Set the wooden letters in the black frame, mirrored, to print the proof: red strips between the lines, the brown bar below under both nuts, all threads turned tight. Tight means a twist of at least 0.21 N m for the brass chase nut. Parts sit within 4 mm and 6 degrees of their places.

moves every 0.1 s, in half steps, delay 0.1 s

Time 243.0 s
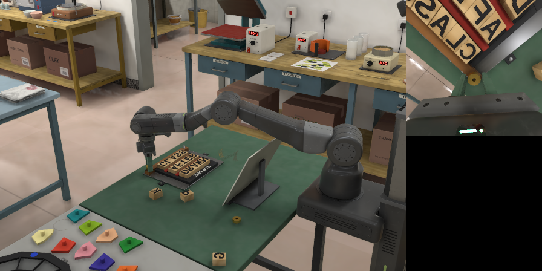C526 R437755687500600500537500407036e517671647

R502496500500382500500
R502498499500382500500
R502498499500382500500
R504498501500382500500
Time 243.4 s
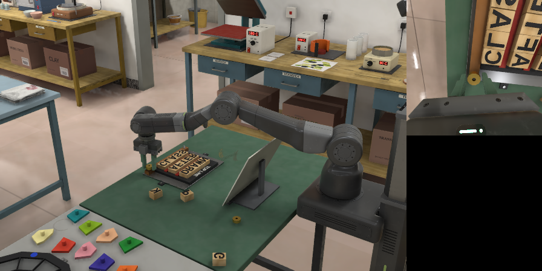C526 R437755687500600500595500469036e517671648

R504498501500380500500
R504498501500380500500
R502498500500382500500
R502498500500382500500
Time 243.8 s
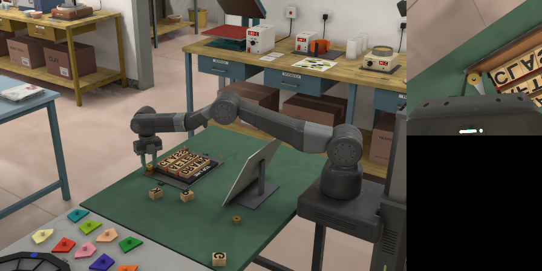C526 R437755687500600500583500555036e517671648

R504498499500382500500
R504498499500382500500
R502496500500382500500
R502498500500380502500
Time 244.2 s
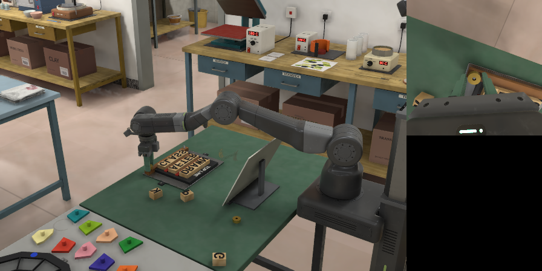C526 R437755687500600500510500599036e517671648

R504498501500380502500
R504498501500382500500
R502496500500382500500
R502498499500382500500
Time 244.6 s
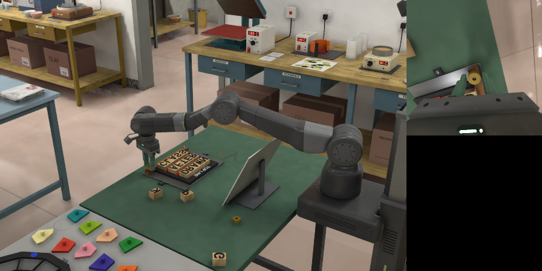C526 R437755687500600500429500570036e517671648

R504498499500382500500
R504498499500380502500
R502498500500380502500
R502498500502390500500
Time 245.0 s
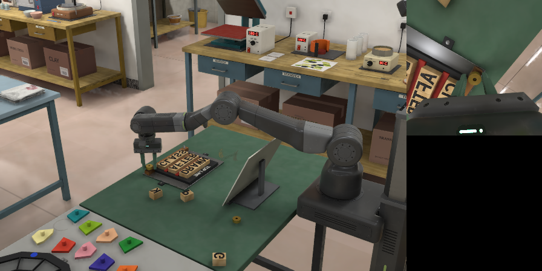C526 R437755687500600499401500489036e517671648

R502498500502406500500
R502498499500434500481
R504498501500470502500
hold
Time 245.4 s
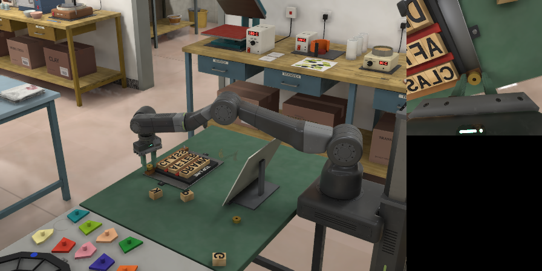C526 R437755687500600500424500435036e517671647

R504496501500500500500
hold
hold
R504496501500518500500
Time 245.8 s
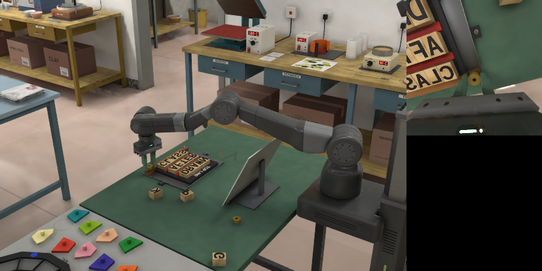C526 R437755687500600500425500434029e517671647

R504496501500550500500
R504496501500582500500
R504496501500604500500
R504498501500614500500
